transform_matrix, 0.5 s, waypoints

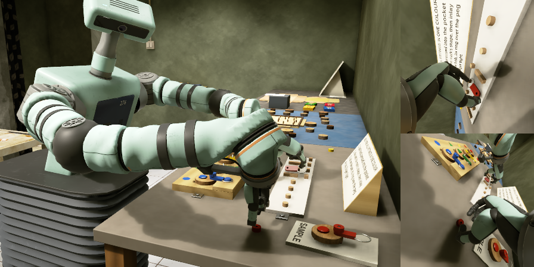R 665 -279 823, 0 0 -100, 2 100 0, 15, tips 14 20 91, 14 58 92, 5 36 62. L 686 45 832, 3 62 -79, -100 0 -4, 27, tips 13 -12 105, 13 -67 106, 5 -37 63. Base. Camera 776 -846 1118, -35 91 -23, 93 37 1
right matrix: -1.000 0.018 0.001 0.665 0.018 1.000 -0.001 -0.279 -0.001 -0.001 -1.000 0.823; gripper: 0.015; thumb: 0.014 0.020 0.091; index: 0.014 0.058 0.092; middle: 0.005 0.036 0.062
left matrix: 0.027 -0.999 0.035 0.686 -0.788 0.000 0.616 0.045 -0.615 -0.044 -0.787 0.832; gripper: 0.027; thumb: 0.013 -0.012 0.105; index: 0.013 -0.067 0.106; middle: 0.005 -0.037 0.063
base: 0.000 0.000 0.000

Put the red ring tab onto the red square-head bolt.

right matrix: -1.000 0.018 0.001 0.665 0.018 1.000 -0.001 -0.278 -0.001 -0.001 -1.000 0.823; index: 0.014 0.059 0.092; middle: 0.005 0.036 0.061
left matrix: 0.026 -0.999 0.033 0.687 -0.791 0.000 0.611 0.055 -0.611 -0.042 -0.791 0.820; thumb: 0.013 -0.013 0.105
